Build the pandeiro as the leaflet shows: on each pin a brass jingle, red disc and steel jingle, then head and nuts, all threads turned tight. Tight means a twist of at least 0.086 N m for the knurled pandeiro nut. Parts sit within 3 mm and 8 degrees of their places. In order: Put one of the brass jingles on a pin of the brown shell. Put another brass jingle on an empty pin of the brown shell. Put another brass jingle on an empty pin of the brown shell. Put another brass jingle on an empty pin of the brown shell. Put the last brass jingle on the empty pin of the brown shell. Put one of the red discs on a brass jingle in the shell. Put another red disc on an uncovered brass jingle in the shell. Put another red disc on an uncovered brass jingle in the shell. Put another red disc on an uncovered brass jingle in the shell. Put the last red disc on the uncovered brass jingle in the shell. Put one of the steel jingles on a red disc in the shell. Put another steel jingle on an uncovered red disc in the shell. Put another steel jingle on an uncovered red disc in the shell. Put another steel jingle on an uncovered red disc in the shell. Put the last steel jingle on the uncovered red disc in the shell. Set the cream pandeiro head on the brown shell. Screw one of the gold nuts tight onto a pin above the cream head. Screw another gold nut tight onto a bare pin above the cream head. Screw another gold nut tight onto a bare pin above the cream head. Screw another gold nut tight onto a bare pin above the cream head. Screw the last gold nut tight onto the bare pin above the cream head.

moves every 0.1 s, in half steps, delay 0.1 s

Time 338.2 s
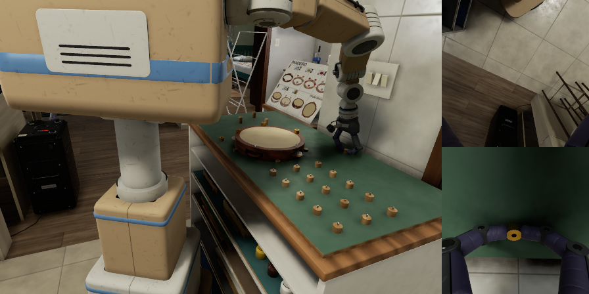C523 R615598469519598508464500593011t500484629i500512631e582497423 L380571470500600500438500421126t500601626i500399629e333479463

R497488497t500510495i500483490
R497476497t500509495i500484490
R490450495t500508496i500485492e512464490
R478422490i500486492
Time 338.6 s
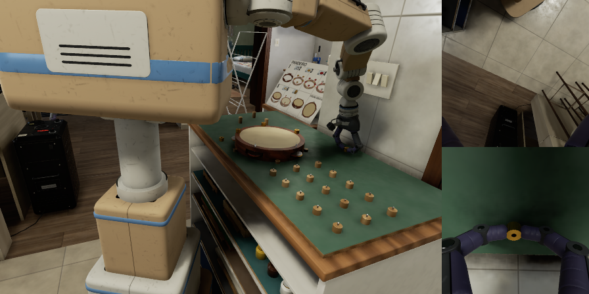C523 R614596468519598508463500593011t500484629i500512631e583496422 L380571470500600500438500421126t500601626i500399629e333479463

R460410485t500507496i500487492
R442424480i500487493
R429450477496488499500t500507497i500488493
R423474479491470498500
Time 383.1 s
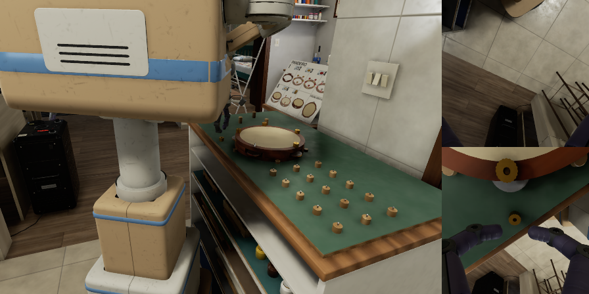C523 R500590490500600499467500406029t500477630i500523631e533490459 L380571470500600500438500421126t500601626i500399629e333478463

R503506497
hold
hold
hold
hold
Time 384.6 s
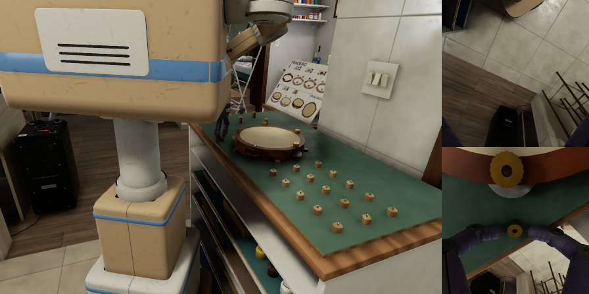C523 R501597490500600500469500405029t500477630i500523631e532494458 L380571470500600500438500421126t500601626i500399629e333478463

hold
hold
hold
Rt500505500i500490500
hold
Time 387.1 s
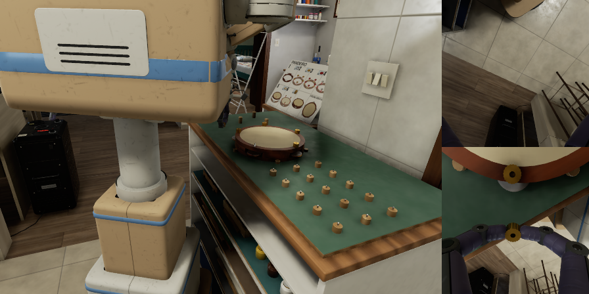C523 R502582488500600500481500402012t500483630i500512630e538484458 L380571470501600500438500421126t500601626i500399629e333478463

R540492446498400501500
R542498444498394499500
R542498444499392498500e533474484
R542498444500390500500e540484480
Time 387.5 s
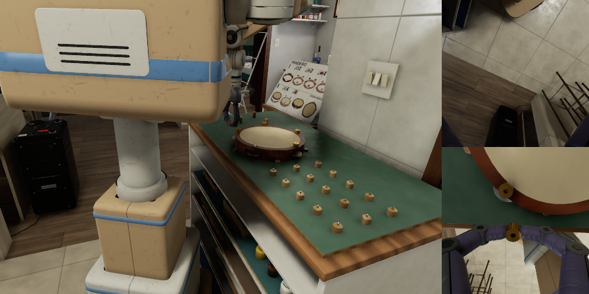C523 R510579478500600500546500411012t500483630i500512630e547477455 L380571470500600500438500421126t500601626i500399629e333478463

R543498441498390501500e553506474
R544498443498392501500e556510471
R542498444498392501500e554514470
R542498446500392500500e549506469
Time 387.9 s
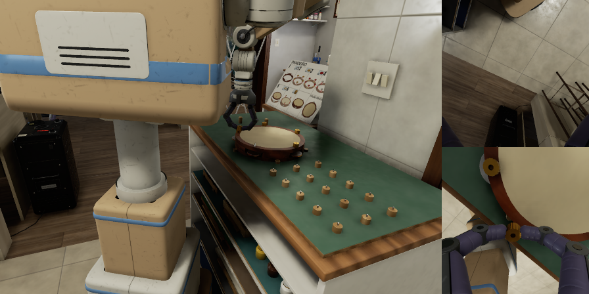C523 R518579467500600500595500468012t500483630i500512630e557476450 L380571470501600500438500421126t500601626i500399629e333479463

R540498446499392498500e545512470
R539500447498396499500e543512469
R533500455498414499500
R523500466498440501500
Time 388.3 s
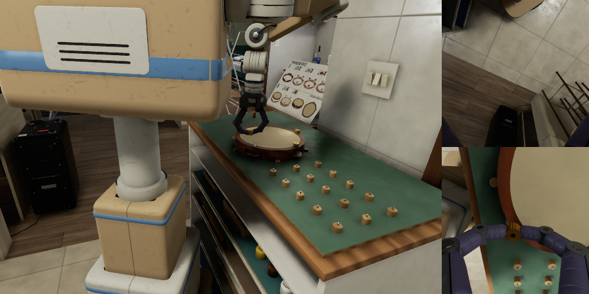C523 R527580455501600499588500548012t500483630i500512630e568479441 L380571470500600500438500421126t500601626i500399629e333479463

R513496481500464500500
hold
hold
hold
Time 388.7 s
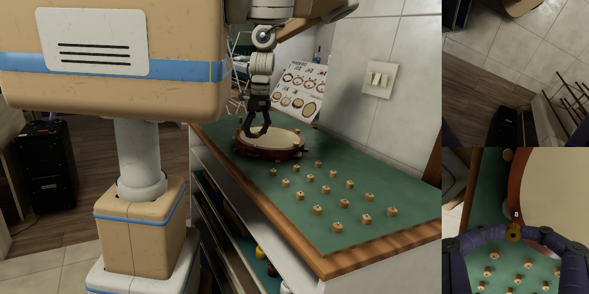C523 R529580452501600500575500566012t500483630i500512630e570478440 L380571470500600500438500421126t500601626i500399629e333478463

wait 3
R499498498
hold
hold
R497514505500466500500
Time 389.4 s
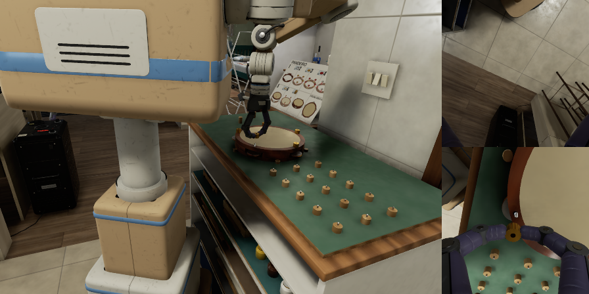C523 R529580452501600499575500566012t500483630i500512630e570478440 L380571470500600500438500421126t500601626i500399629e333478463

R497528511500438500500
R498528509500448500500
R501516502500478500500
R499508496
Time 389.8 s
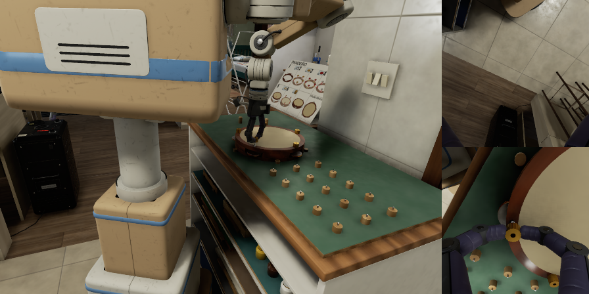C523 R529584454501600499553500585012t500483630i500512630e568481442 L380571470500600500438500421126t500601626i500399629e333478463

R499504496
R499502498
R501502498
R501504498
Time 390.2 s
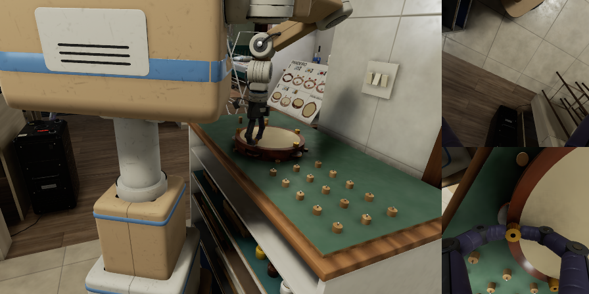C523 R528586454501600499552500585012t500483630i500512630e568482442 L380571470500600500438500421126t500601626i500399629e333478463

R501506498
R499506498
R499504498
hold
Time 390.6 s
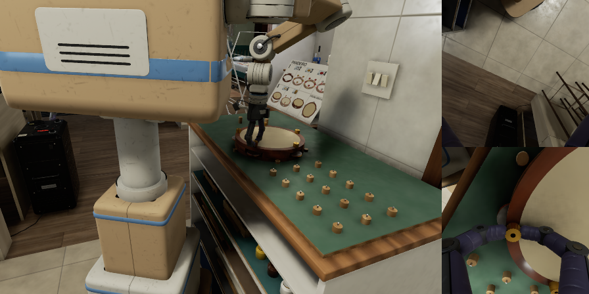C523 R529587454501600499552500585012t500483630i500512630e568484442 L380571470500600500438500421126t500601626i500399629e333478463

R501500498
hold
Rt500509495i500488493
R501500498501502502500t500511494i500484491
R501500496501514502500t500516490i500477484
R500500494501534502500t500518488i500474481
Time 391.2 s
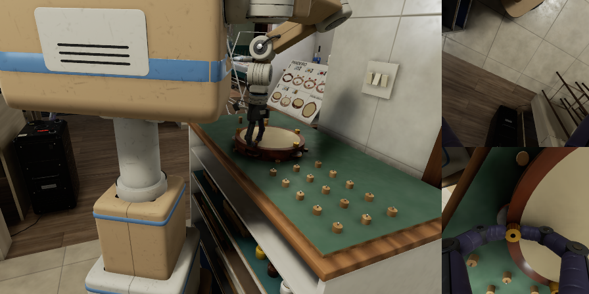C523 R529587454501600500553500585012t500483629i500512630e568484442 L380571470500600500438500421126t500601626i500399629e333478463

R500500494501568502500t500519488i500473481
R500500494501598502500e505510494
R500500494500612500500
R498500494500616500500
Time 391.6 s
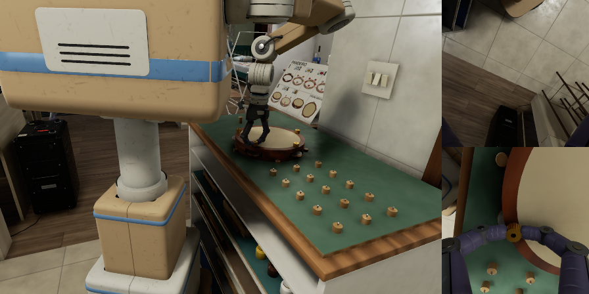C523 R529587454500600500588500547012t500484630i500512631e570485440 L380571470500600500438500421126t500601626i500399629e333479463

R498500494500618500500
R499500496500618500500e503512497
R499500496498618501500
R497500497501618502500e499508498
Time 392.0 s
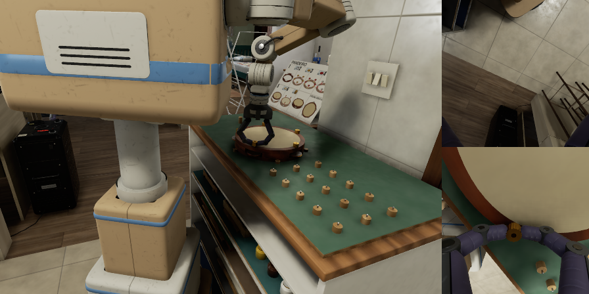C523 R529587454500600500595500469012t500484630i500512631e571488439 L380571470500600500438500421126t500601626i500399629e333479463

R498500499500620500500
R498500499500618500500
R498500499500616500500
R499500498500618500500
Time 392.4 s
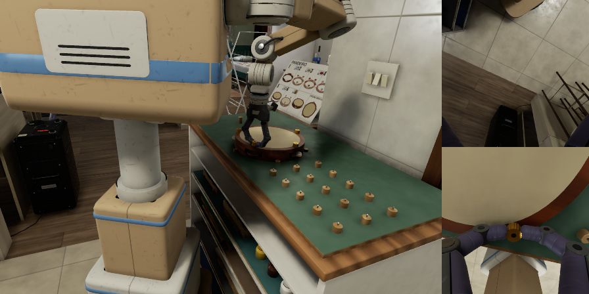C523 R529587453500600500551500414012t500484630i500512631e571489439 L380571470500600500438500421126t500601626i500399629e333479463

R500500500500616500500e503508497
R500500500500616500500
R502500499500618500500
R502500499500618500500
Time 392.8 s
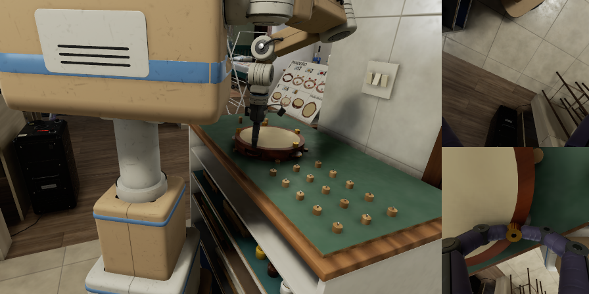C523 R528587453500600500462499407012t500484630i500512631e572491437 L380571470500600500438500421126t500601626i500399629e333479463

R502500499500618500500e499508498
R504500499500616500500
R504500499500618500500t500518487i500472479
R504500499499616498500
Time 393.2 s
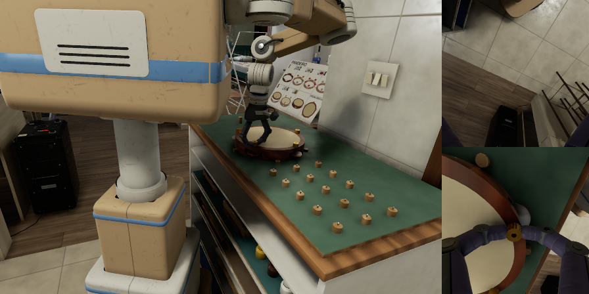C523 R528587453499600500410499456012t500484630i500513631e572493437 L380571470500600500438500421126t500601626i500399629e333479463

R504500499499616498500e500506500
R504500499500618500500
R506500498500620500500
R505500496500618500500
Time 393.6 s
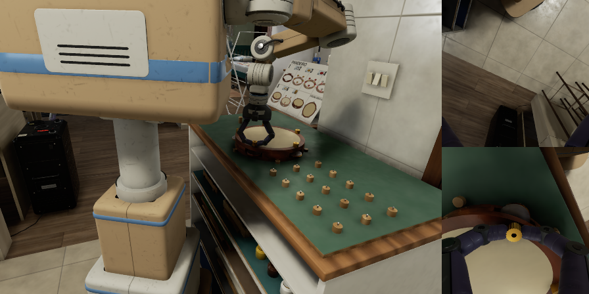C523 R528588454499600500410499544012t500484630i500513631e573495436 L380571470500600500438500421126t500601626i500399629e333479463

R505500496499618498500e497494505
R505500496500618500500
R505500494500616500500e499494502
R505500494498608501500
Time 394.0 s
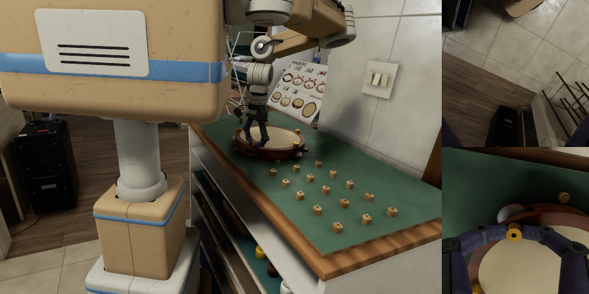C523 R528588454500600501471499596011t500484630i500513631e573495436 L380571470500600500438500421126t500601626i500399629e333479463

R505500494498572501500
R503500495500530500500
hold
hold
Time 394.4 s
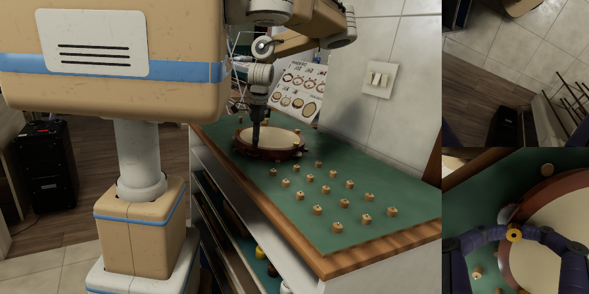C523 R528588454500600500513500599011t500484630i500512631e573495436 L380571470500600500438500421126t500601626i500399629e333479463

R501498498500500500500
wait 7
Rt500517488i500473480
R501500496500498500500t500509495i500485492
R503500495500488500500t500499500i500499500
R503500495498450501500t500497500i500502500
R501500496498410501500t500495500i500504500
